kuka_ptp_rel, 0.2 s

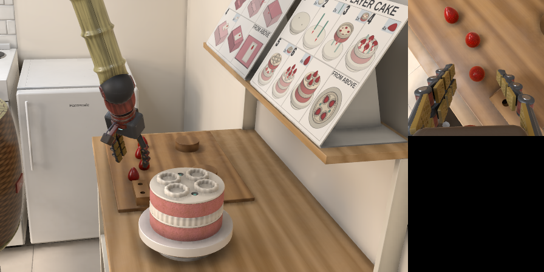R joints -6 6 66 90 76 27 -127, 474 171 971, 10 45 -89, 89 -45 -12, 67. Torso joints 421. Base. Camera 551 -1205 1611, 8 92 -38, 100 -7 4

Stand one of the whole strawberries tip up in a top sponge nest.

PTP_REL {A1 -0.34, A2 0.09, A3 1.15, A4 -0.84, A5 1.34, A6 -0.17, A7 -0.84}
GRIP(48.3)
